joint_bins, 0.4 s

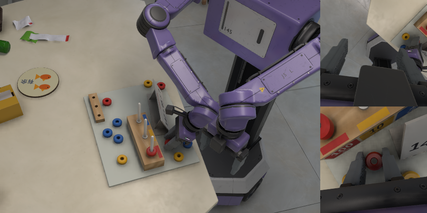R joints 90 -2 65 83 -76 -104 -10, 486 16 29, 34 -37 -87, -73 -68 0, 33. L joints 147 19 19 88 -5 -79 41, 549 240 265, 0 0 -100, 0 -100 0, 94. Torso joints 702. Base. Camera 1068 460 1098, -49 -41 -77, -70 71 6

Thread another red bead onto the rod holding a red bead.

148 149 145 162 127 122 98 61 129 128 128 127 129 126 128 255 125 128 128 128
